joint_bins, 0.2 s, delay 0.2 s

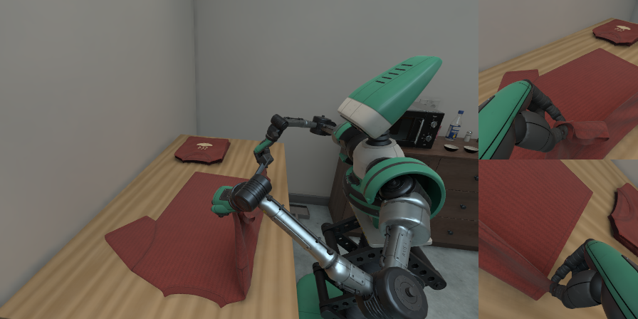R joints 79 74 -57 127 74 -90 53, 448 -254 898, -28 2 -96, 96 -7 -28, 0, tips 14 42 124, 16 54 125, 6 45 63, -10 43 56, -22 42 51. L joints 58 64 -21 101 103 -78 15, 524 247 997, -20 -51 -84, -92 39 -2, 0, tips 14 -39 124, 16 -54 125, 6 -45 63, -10 -43 56, -22 -42 51. Torso joints 165. Base. Camera 457 855 1434, 9 -90 -42, -99 -12 4

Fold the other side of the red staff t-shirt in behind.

128 121 127 117 129 126 123 0 128 128 128 128 128 128 128 128 128 128 128 128 128 128 128 140 114 117 109 118 121 127 0 128 128 128 128 128 128 128 128 128 128 128 128 128 128 128 128 128 128 128
